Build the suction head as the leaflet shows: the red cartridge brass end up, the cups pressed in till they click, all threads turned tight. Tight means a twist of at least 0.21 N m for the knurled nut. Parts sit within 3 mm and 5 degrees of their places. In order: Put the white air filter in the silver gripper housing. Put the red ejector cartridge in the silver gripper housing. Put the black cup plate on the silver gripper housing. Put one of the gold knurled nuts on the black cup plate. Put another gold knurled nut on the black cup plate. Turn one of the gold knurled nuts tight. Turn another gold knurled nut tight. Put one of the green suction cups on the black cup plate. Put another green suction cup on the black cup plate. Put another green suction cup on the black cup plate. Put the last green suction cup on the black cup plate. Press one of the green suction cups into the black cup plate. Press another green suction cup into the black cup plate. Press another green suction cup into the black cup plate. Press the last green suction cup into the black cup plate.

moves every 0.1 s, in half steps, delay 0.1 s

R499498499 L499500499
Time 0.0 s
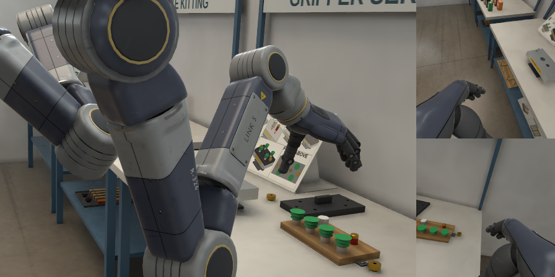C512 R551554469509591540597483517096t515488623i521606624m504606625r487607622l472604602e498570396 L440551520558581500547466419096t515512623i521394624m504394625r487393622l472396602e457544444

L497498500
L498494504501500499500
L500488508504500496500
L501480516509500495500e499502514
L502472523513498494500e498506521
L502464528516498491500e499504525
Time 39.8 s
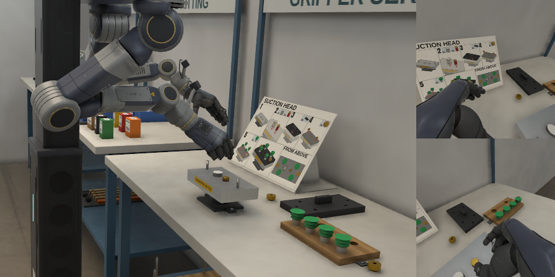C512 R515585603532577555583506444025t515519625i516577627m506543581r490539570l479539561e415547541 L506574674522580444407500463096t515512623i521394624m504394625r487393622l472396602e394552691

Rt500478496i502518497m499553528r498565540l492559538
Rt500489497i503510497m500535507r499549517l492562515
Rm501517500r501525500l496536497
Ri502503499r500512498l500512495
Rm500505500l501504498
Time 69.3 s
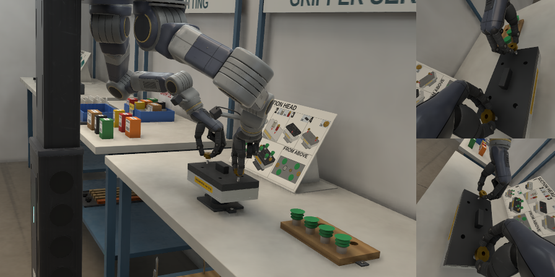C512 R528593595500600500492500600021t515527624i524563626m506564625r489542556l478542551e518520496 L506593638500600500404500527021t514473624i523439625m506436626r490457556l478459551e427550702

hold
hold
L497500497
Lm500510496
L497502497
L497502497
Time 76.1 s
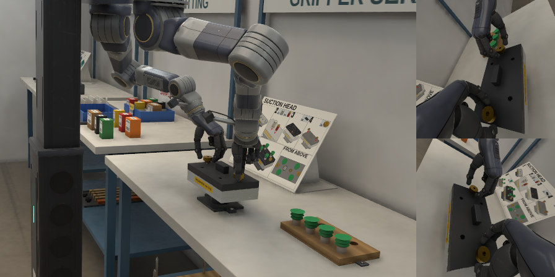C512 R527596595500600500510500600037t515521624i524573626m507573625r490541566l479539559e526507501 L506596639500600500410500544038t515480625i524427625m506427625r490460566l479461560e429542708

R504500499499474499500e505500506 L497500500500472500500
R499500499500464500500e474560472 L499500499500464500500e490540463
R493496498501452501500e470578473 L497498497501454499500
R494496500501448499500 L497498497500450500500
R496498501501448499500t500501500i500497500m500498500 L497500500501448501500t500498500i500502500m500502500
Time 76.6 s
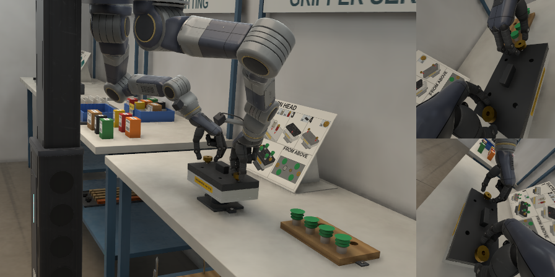C512 R528596594500600500477500597037t515521624i524573626m507573625r490541566l479539559e527508502 L506596639501600500401501511038t515480625i524427625m506427625r490460566l479461560e425554698

R499500501500430500500t500504500i500494500m500495500 L499500501501432501500t500495500i500505500m500505500
R499500501500408500500i500494500e541526563 L501500501500410500500t500495500i500505500m500505500
R499500501500420500500t500504500i500494500m500495500 L499500499501420499500t500495500i500505500m500505500
R499500501500448500500t500503500i500494500m500495500 L496502498503450500500t500499500i500505500m500505500
R497498500500466500500t500498500i500494500m500495500 L497500500501468501500i500505500m500505500
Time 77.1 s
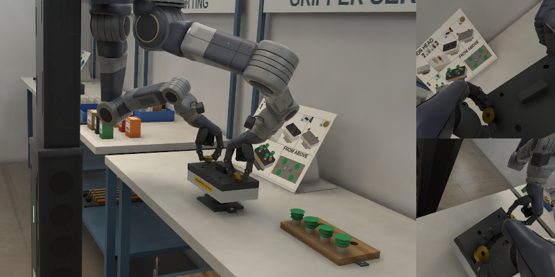C512 R528596595500600501421500561028t515524624i524566626m507568625r490541566l479539559e533516512 L506596639501600499416500446029t515476625i524432626m506433625r490460566l479461560e425570672

R497498500499472499500i500499499m500495500 L497500500500472500500t500501500i500506500m500505500
R497500500499472499500m500495500e519494529 L497500500501472499500t500498500i500501500m500501500e467516378
R499500499499472499500t500502500i499496499m500499500 L494502500500472500500t501492499i499503499m500503499r500500499l500500499e457506347
R499500499500472500500t501508499i499493499m499498499r500500499l500500499 L494502497500472500500t501486497i499505498m500504498r500500497l500500498
R499500499500476500500t501513497i499491498m499496497r500500497l500500497 L497500497503476500500t502484496i499508497m500506497l501500497
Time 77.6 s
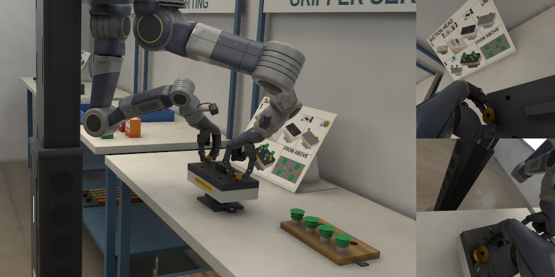C512 R527596595500600500406500535025t515523624i524564625m507562626r490541566l479539559e538516520 L506596639500600499435500424024t515475625i524436626m506437626r490460566l479461560e419575642

R500500500500486500500t501514497i499490497m500494497l501500497 L500500500501486499500t501487496i499510497m500506497r500500497
Rt501511498m500496498r500500497 L500500500t502488497r500500497l501499497
Rt502512497i498490497m500495498r500500497l501501498 Lt503492498i499507498m500504498r500500497
R499498499l501500498 Lr500500497l500500498
Rr500500497l500500498 Lr500500497l500500498
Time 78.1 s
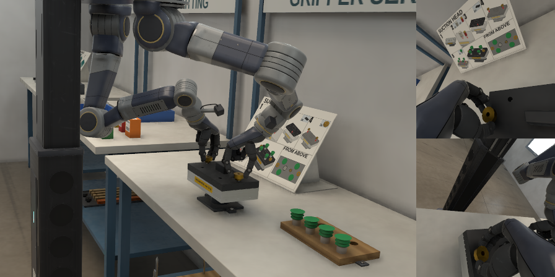C512 R527596595499600501403499524021t514526624i525563626m506562625r490541562l479540556e539517523 L506596639500600500445501417021t513473624i524436625m506438625r490460561l479460555e418573631

Rl500500498 Lm500503499l500500498
R499500499499508499500r500501497l500500498 L499498499500508500500t503490498r500499497l500499498
R499500499499520499500 L497500500500520500500t504489497i498507498m500504498
R499498499500526500500r500501498l500501498e490498477 L499498499500526500500t504487497i498508498m499505498l500499499e499508561
R500498500500528500500 L500496497500528500500r499499499l500499499e484498512
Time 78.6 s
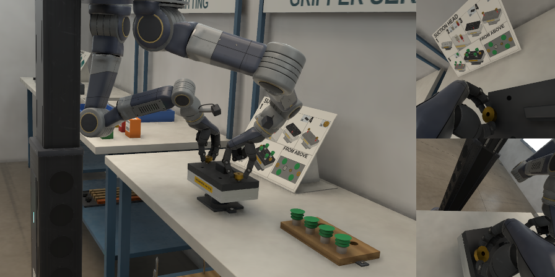C512 R527596595500600500406500533021t513526624i524563626m506562625r490541558l479540553e538517522 L506596639500600500437501423021t515473624i524436625m506438625r490459557l479460552e418574637

R499500499500528500500 L500498497500528500500e469492469
R499500499501528499500t503512497r500501499l500501499 L497500497500528500500r500499499l500499499
R499498499501528499500 L497500497500528500500t502486496i499509497r500498499e470490465
R499500499500532500500 L499500499500532500500
R499500499500554500500e472494458 L497500497500554500500e470488470
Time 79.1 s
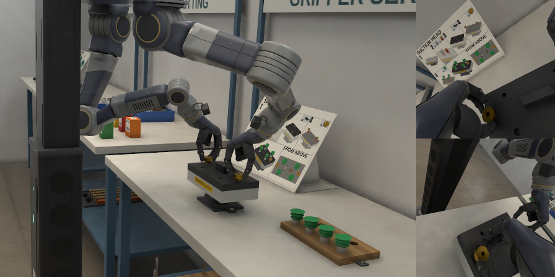C512 R527596595500600500416500555021t514526624i524563626m506562625r490542556l478541551e535517515 L506596639500600500420500440021t515473624i524436626m505438625r490458556l478458551e411572633

R499500499500580500500 L496500498500580500500t502489498i499508498m501503499
R497500497500582500500e465480450 L496500498500582500500t502488497
R497500497500568500500 L496500498500568500500t502488497i499510497m500505498
R499500499500558500500t505512497i498490497r499501500 L496500498499558499500
R497500497499556499500 L496498498499556499500
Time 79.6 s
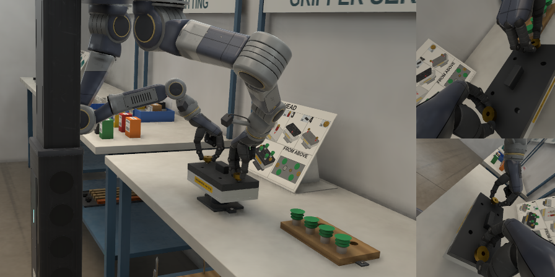C512 R528596595500600500470500595021t513526624i524563626m506562624r490542556l478542551e527512503 L506596639500600501400500504021t515472624i524435626m506438625r490457556l478458551e408571631

R494500497500554500500e487492485 L496498498500556500500
R493500498500550500500e455550465 L496500498500554500500
R493500498500550500500 L496498498500552500500t502489497m500504498
R493500498500552500500 L494498500500550503500t501492498i498508498m500502499
R493500498499562501500 L494500500500560503500m500503499
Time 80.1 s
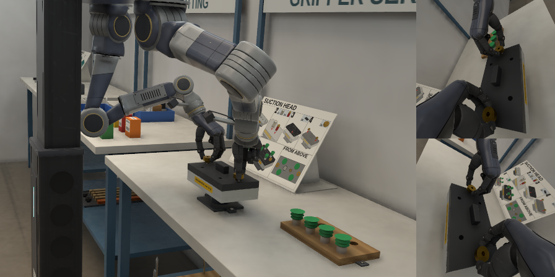C512 R528596595500600501520499598021t514526624i524563626m506562624r489543556l478542551e518517496 L506596639501600500415500553021t515473624i524436625m506438625r490457556l478458551e415574639

R492502500497578500500 L494500500500576500500t502490498
R492502500497588500500 L494500500500588500500t502488497i499509497m500505498
R494500500497596500500e412618564 L493500501500596500500t502487497i499510497
R494500503497602500500e474586578 L494500503499600501500
R494500503499606501500e513570591 L494500503500604503500t503488497
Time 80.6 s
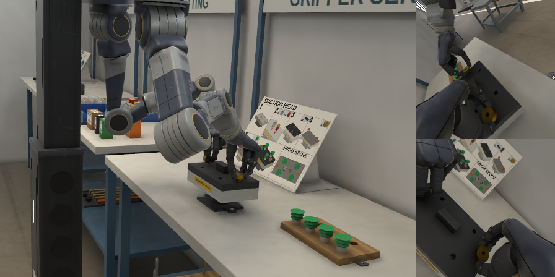C512 R528596594500600501584500554021t514527624i524563626m506562625r489543556l478542551e490552501 L506596638501600500479500598021t513472624i524436625m506437625r490457556l478458551e431574658

R494500503500602500500 L496498501501600501500t504488497e587460575
R493500501499564499500t506513497i498490497m500496499e462560583 L496498504500562500500
R491498502497522500500e461530544 L494498505500520500500
Re462516524
R493500504e464514520
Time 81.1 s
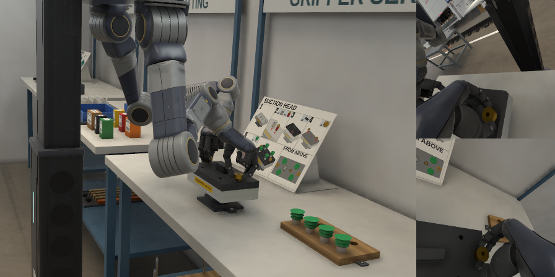C512 R528596594500600501600500497021t514526624i524562626m506562625r489543556l478542551e485566520 L506596638500600500537500593021t514472624i524436625m506438625r490457556l478458551e448567672

Rt505512498i498491497m500497499e468512518 Lt503489497i499509497
R493500504499502501500t502505499i499496499m500499500 L496498504500502500500t501495499i499504499m500502500
R493500504499508501500t500499500i500501500m500501500 L496500504500508500500t500501500i500499500m500499500e508490515
R493500504499504501500t500498500i500502500m500502500 L496500504501504501500t500502500i500498500m500498500e505490517
R493500504499492501500t501497500i500503500m500503500e515496492 L496500504501492501500t500503500i500497500m500497500e495498510
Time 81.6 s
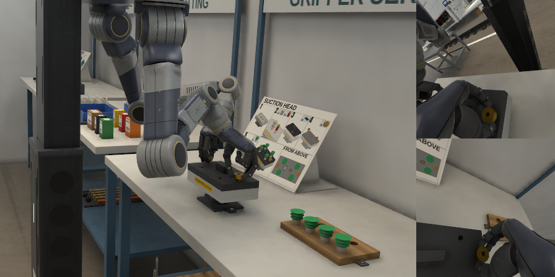C512 R528596594500600501600500494024t514525624i524564626m506563625r489543556l478542551e478569524 L506596638500600500540500591024t514474624i524434626m506436625r490457556l478458551e449566673

R494500503500462500500t500496500i500503500m500503500e542472448 L496500501501462499500t500504500i500497500m500497500e466516493
R496500501500428500500t500495500i500509499m500508499r500499502l500499501 L496500501501426499500t501505500i500494500m500493500r500501502l500501501
R497500500500408500500t500498500i500507499m500508499r500498506l501498506 L497500500500406500500m501492500r500502506l501502505
R497500497500398500500m500506500r500499504l500499504 L499500499500398500500m501495500r500501504l500501504
R497500497500396500500t501501500i500501500m500502500r501497504l500499503 L500498497501398499500r500503504l501502504
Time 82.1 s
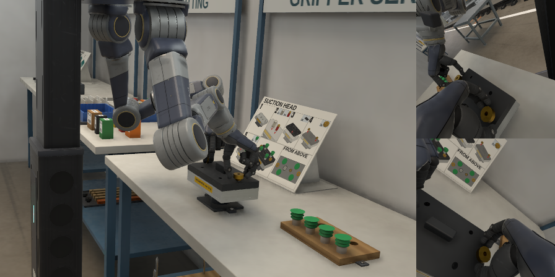C512 R527597595500600500587500550037t514520624i524573625m506573625r490541560l478540554e489557507 L506597639500600500483500599037t514479624i524427626m506427625r490459560l478460554e437571667

R499498499501404501500r501498504l500500502e595368443 L500498500501404499500m500501500r500502504l501502503
R500498500503414500500m500499500r500499504 L499500501500414500500l501501503
R501498501503436500500r500501503l501500502 L497500503500436500500
R500498500503460500500 L499500501501460499500r500500502l500500501
R499498501501472499500l500500502 L499500501501472499500l500500501
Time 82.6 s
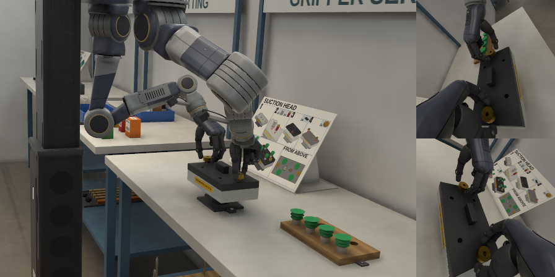C512 R527596595500600500527500596037t515521624i524573625m506573625r490540565l478540557e515523495 L506596639500600500419500559038t515480624i524427626m506427625r490461564l479461558e419574643

R497498500500472500500l500500502 L497498500501474499500r500499501l500500501
R497500500500472500500 L496498498501474499500r500499501
R497500500500472500500 L497500500500474500500
R501502499499474499500e539444540 L497500500500472500500
R503500500499474499500e489526488 L497500500500470500500e483494478
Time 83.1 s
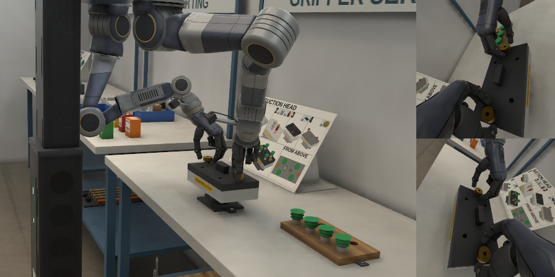C512 R527596594500600500503500600037t515521624i524573625m506573625r490540566l478539560e530501505 L506596639500600500407500538038t515480624i524427626m506427625r490460566l479461559e413573635

R496498501500462500500e466576466 L497500500500462500500
R494496500501450501500e471576477 L496498498501452499500
R494496500501446501500 L497498500501448499500
R496500501500442500500t500503500i500496500m500497500 L499500501500444500500t500496500i500505500m500504500
R500500503500424500500m500496500 L499502501500426500500i500506500m500505500
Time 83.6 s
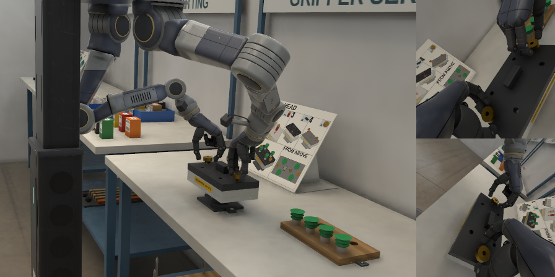C512 R527596594500600500460500592037t515521624i524573625m506573625r490540566l478539560e526513502 L506596638500600500400500493037t515480624i524427626m506427625r490460566l479461559e408570627

R500500503500406500500t500503500i500496500m500496500e547516566 L499502501500408500500t500496500i500506500m500505500e507492464
R497498503500396500500t500503500i500496500m500496500 L496500501500396500500t500496500i500506500m500505500
R497498500500398497500i500496500m500496500e553496590 L497498503501396499500i500506500m500505500
R497500500500434500500t500503500i500496500m500496500 L500496503501432499500t500497501i500501500m500505500e539488459
R497498500500476500500t500498500i500496500m500496500 L499496501501476499500t500501500i499502499m500501499
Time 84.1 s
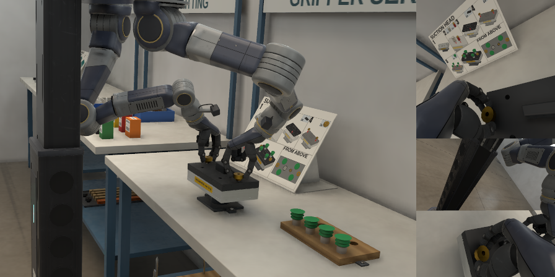C512 R528596595500600501404500528026t515525624i524566625m506566625r490540566l478539560e538517520 L506597638500600500441500419025t515474624i524435626m506434626r490460566l479461559e413567615

Ri499500500m500499500 Lt501494499i499504499m500503499r500500499
Rt500505499i499498499 Lt502489497i499507498m500504498r500500497l501499498
Rt501511498i499496499m500497499r500500497l500500498 L496500501m500505498
Rt501515497i499494498m500495498l501500497 Lt501489497i499507498m500506498r500500497l501500497
R499500501i499494498r500500497 Lr500500497l500500498
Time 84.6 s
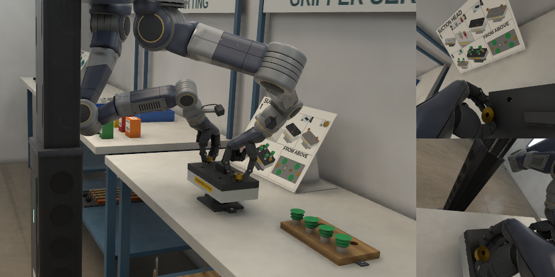C512 R528596594500600501403499524023t515526624i523565625m506564625r490540564l478539558e539517523 L506596638500600500444501417023t515473624i524436625m506435625r490460563l479461557e415567614

R496502501t501513497i499493498m500494498r500500497l501501498 Lr500500497l500500498
Rl501500498 Lt501489497i499507498r500500497l500500498
Rr500500497l500500498 Lm499506498r500500497l500499498
Rl500500498 Lt501488497l500499498
Rr499500497l500500498 Lr500499498l500499498
R499500501499520499500 L496500501500520500500i498508498r500499498l500499498
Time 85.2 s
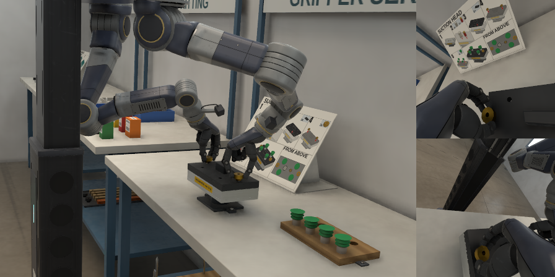C512 R528596595500600501403500524022t515527624i523564625m506564625r491540559l479540554e539517523 L506596638500600500444501417022t515473624i525437625m506436625r490460559l479460553e414567614

R497502500499562499500r500501498l500501498e471504445 L494502500499562501500t502487497
R497502500500592500500 L494500500499592501500t501487497r499499499l500499499e459518565
R497502500500600500500 L496500501500600500500t499487497
R497502500500596500500r499501499l500501499e452490433 L497500500500596500500r500499499
R499502501500582500500 L497500500500580500500
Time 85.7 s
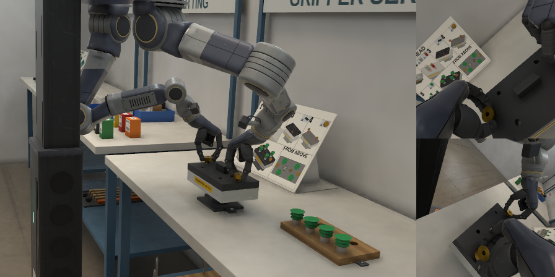C512 R528596594500600500440500580022t514527624i523564625m506564625r490541557l479541552e530517508 L506597638500600500404500472022t517472624i524436626m506436625r490458557l478458551e407570626

R499502501500566500500e484470474 L496500501500566500500
R497502500500560500500t503513497r500502499 L497498503500560500500
R497502500500560500500e484488479 L497500503500558500500
R497502500500558500500e465528470 L496500501500556500500
R494502500500556500500 L496500501499556501500
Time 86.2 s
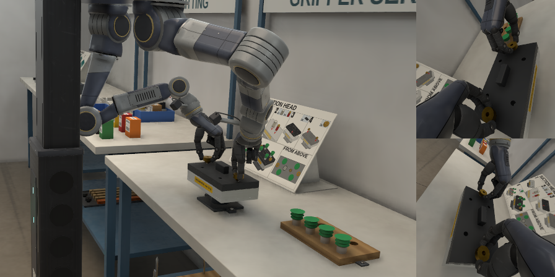C512 R528596594500600500498500600022t515527624i523564625m506564625r490543556l478542551e525511500 L506596638501600501405500532022t516472624i524436626m506435626r490458556l478458551e411573634

R494502500500556500500 L497500503499556501500
R496502501500564500500 L497500503500564500500
R496504501499578499500 L496500501500578500500t498488496r499499500
R497502500499590499500 L496500501499588501500
R499502501499598501500e411616563 L497500503500596503500
